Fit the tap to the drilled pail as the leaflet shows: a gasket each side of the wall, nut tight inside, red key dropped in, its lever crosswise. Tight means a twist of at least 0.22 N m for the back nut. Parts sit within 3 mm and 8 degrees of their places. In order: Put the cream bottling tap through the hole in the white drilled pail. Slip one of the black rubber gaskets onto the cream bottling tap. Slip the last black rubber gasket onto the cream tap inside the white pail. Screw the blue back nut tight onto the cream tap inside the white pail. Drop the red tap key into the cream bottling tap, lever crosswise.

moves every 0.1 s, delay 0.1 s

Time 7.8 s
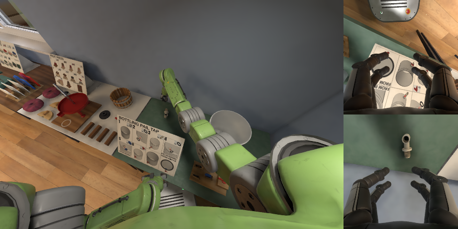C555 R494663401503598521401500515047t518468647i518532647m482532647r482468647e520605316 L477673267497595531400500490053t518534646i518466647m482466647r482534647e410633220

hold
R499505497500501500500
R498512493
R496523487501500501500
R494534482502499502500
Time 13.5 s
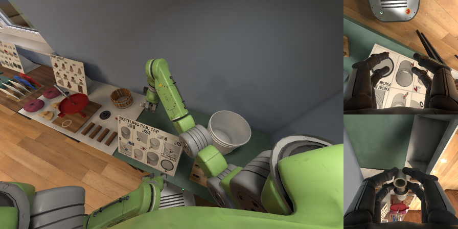C555 R470627352478598505479500402006t519489645i518511645m482515646r482484646e520601291 L477674267497595531400500490053t518534646i518466647m482466647r482534647e410634220

R500497499500499500500
R501499499t499505498i501491496m501482492r501517493
hold
hold
Ri501491497m501481492r501518493
B500499497
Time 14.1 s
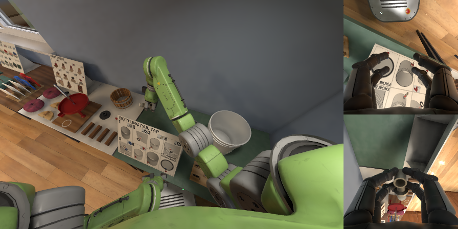C555 R470625351479598504481500402006t519489645i518511645m482515646r482485646e520598291 L477674267497595531400500490053t518534646i518466647m482466647r482534647e410635220

B499498490
B497496479
R502499498500500500500 B495494468
B494491457
B493490448
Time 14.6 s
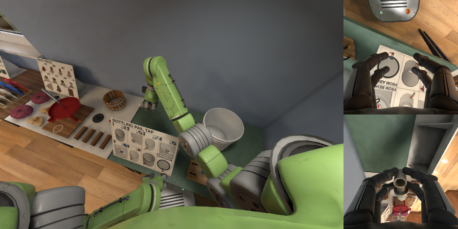C555 R470625351479598504481500402006t519489645i518511645m482515646r482484646e519598291 L477674267497595531400500490053t518534646i518466647m482466647r482534647e410635219

B491488440
B490487434
R501499499 B490486429
B489486425
Ri501492496m501481491r501518492 B489485423
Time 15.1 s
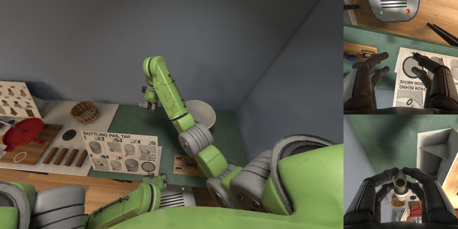C555 R470625351479598504481500402006t519489645i518511645m482515646r482484646e517598291 L477674267497595531400500490053t518534646i518466647m482466647r482534647e409635218

B489485423
B489486424
Ri501492497m501482492r501517493 B489486427
B490487432
B491488439
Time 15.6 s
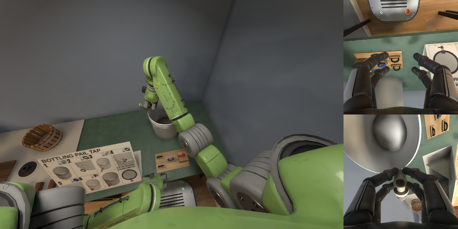C555 R470625351479598504481500402006t519489645i518511645m482515646r482484646e517598291 L477674267497595531400500490053t518534646i518466647m482466647r482534647e409635218

Ri501492497m501482492r501518493 B492490446
B494491454
B495493464
Ri501492497m501481492r501518492 B497495475
B498497487
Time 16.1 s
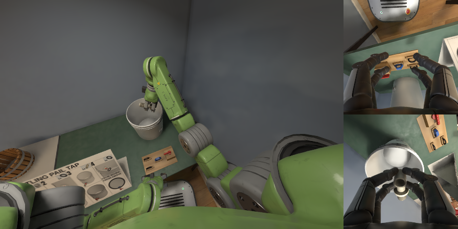C555 R469625351479598504481500402006t519489645i518511645m482515646r482484646e519598291 L477674267497595531400500490053t518534646i518466647m482466647r482534647e409635219

hold
Ri501493497m501482492r501518493
hold
Ri501493497m501482491r501518492
Ri501493497m501481491r501519492
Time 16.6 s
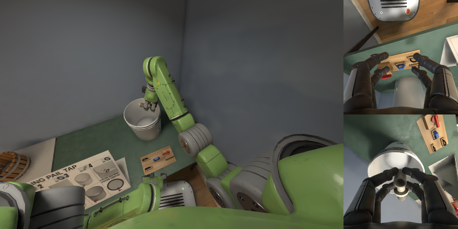C555 R470625351479598504481500402006t519489645i518511645m482515646r482484646e520598291 L477674267497595531400500490053t518534646i518466647m482466647r482534647e410635220

Ri501493497m501481491r501519492
Ri501493497m501482492r501518492
Rt499505498i501493497m501482492r501518492
Ri501493497m501481492r501518492
Ri501493497m501481492r501518492
R501500497i501493498m501481492r501518493 L500500500501498501500
R501502492501498501500i501493497m501481491r501518492 L497501503502494501500
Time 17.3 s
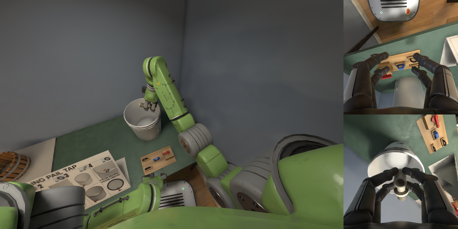C555 R470625351479598504481500402006t519489645i518511645m482515646r482485645e520598291 L477674267497595531400500490053t518534646i518466647m482466647r482534647e410635220

R500505483501496503500i501493497m501481491r501518492 L493503507502488502500e505500498
R499510473501493504500i501493497m501481491r501518492 L487504513503482504500e513501495
R500516465502489504500i501493497m501481491r501518492 L483504517502480505500e517503488
R501520460502485505500i501493497m501481491r501518492 L480505519500484502500
R504525459501482505500i501493497m501481491r501518492 L480508518499491500500
